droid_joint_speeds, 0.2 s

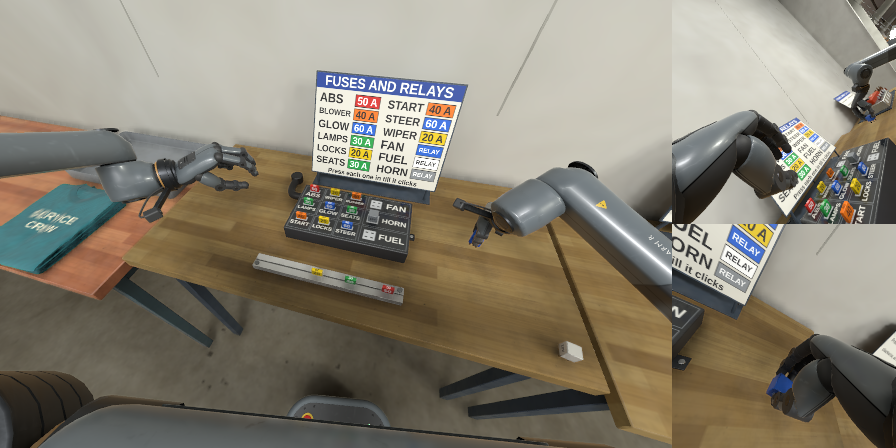R joints 14 67 -11 117 -142 86 -118, 521 -319 107, 0 -2 -100, 85 -52 1, 21, tips 16 27 123, 25 65 124, 6 65 124, -13 42 56. L joints 98 94 -120 95 -145 -53 -120, 553 245 230, 37 -66 -65, -33 56 -76, 25, tips 16 -26 123, 25 -67 125, 6 -68 124, -13 -40 66. Torso joints 691. Base. Camera 128 6 582, 65 5 -76, 8 -100 0

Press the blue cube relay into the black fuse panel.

[0.70, -0.52, -0.55, -0.28, -0.28, 0.17, -0.15, 0.94, 0.000, 0.000, 0.000, 0.000, 0.000, 0.000, 0.000, 0.000, 0.000, 0.000, 0.000, 0.000, -0.01, -0.01, 0.00, -0.01, 0.01, -0.01, -0.01, 0.73, 0.000, 0.000, 0.000, 0.000, 0.000, 0.000, 0.000, 0.000, 0.000, 0.000, 0.000, 0.000, 0.005, 0.000, 0.000, 0.00]
